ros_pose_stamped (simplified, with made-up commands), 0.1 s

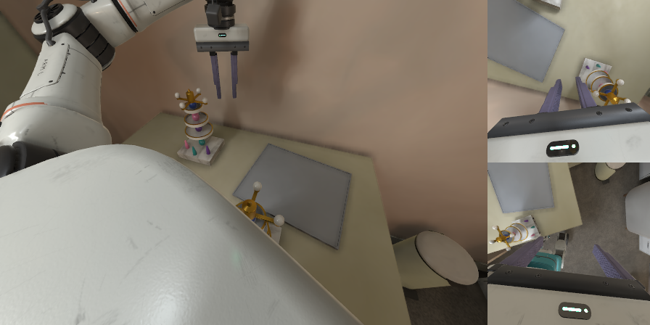R 325 -181 474, 0 0 -100, 0 -100 0, 128. L 445 446 321, 0 1 -100, -77 64 0, 36. Base. Head 45 49. Camera 125 55 563, 47 46 -75, 70 -71 0
right_pose: {position: {x: 0.3252, y: -0.1814, z: 0.4740}, orientation: {x: 1.000, y: 0.000, z: 0.000, w: 0.000}}
right_gripper: {position: 0.1280}
left_pose: {position: {x: 0.4446, y: 0.4456, z: 0.3214}, orientation: {x: -0.423, y: 0.906, z: 0.003, w: 0.001}}
left_gripper: {position: 0.0361}
base: {forward: 0.0000, left: 0.0000, turn_left: 0.000}
head: {pan: 0.779, tilt: 0.851}

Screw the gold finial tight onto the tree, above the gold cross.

right_pose: {position: {x: 0.3253, y: -0.1814, z: 0.4738}, orientation: {x: 1.000, y: 0.000, z: 0.000, w: 0.000}}
left_pose: {position: {x: 0.4535, y: 0.4124, z: 0.3173}, orientation: {x: -0.458, y: 0.889, z: -0.001, w: 0.002}}
